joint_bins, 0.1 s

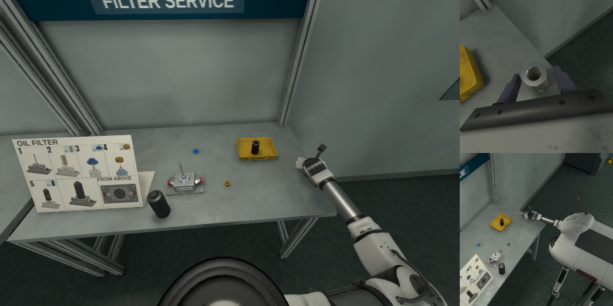R joints 92 72 -97 95 -143 46 47, 770 -425 51, 67 -35 -65, -45 -89 1, 66. Torso joints 670. Base. Head -5 44. Camera 252 -7 664, 71 -6 -70, -9 -100 0

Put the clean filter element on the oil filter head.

128 128 128 128 128 128 128 153 128 128 128 128 128 128
